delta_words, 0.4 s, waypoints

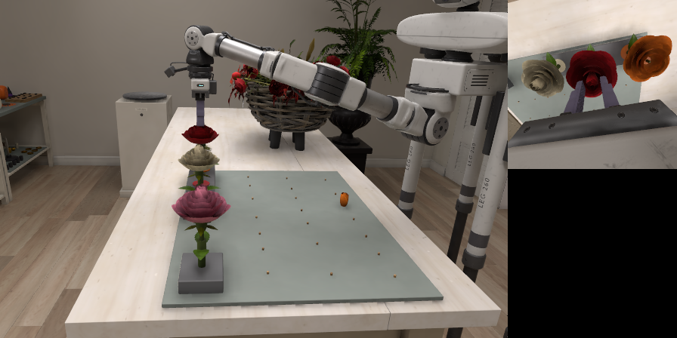R -144 244 1095, 0 100 0, -14 0 99, 29. Base. Camera 1381, 1 33 94, 100 -4 0

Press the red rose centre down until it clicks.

R up 13
